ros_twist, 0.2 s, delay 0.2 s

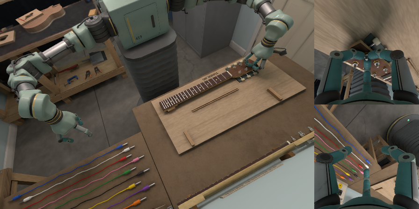R 420 -483 165, 0 0 -100, -36 93 0, 80, tips 0 -48 147, 42 24 147, -42 24 147. L 431 477 49, -4 -10 -99, 97 -25 -2, 9, tips 0 12 133, 10 -8 133, -12 -5 133. Base. Camera 825 -177 739, -53 9 -84, 41 90 -16

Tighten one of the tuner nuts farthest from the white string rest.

right_twist: {linear: {x: 0.000, y: 0.000, z: 0.000}, angular: {x: 0.00, y: 0.00, z: 0.00}}
right_gripper: {position: 0.080}
right_thumb: {thumb_x: 0.000, thumb_y: 0.000, thumb_z: 0.000}
right_index: {index_x: 0.000, index_y: 0.000, index_z: 0.000}
right_middle: {middle_x: 0.000, middle_y: 0.000, middle_z: 0.000}
left_twist: {linear: {x: 0.000, y: 0.000, z: 0.000}, angular: {x: -0.03, y: -0.07, z: -0.32}}
left_gripper: {position: 0.000}
left_thumb: {thumb_x: 0.000, thumb_y: -0.005, thumb_z: -0.005}
left_index: {index_x: -0.005, index_y: 0.006, index_z: -0.007}
left_middle: {middle_x: 0.011, middle_y: 0.002, middle_z: -0.010}
cmd_vel: {linear: {x: 0.000, y: 0.000}, angular: {z: 0.00}}
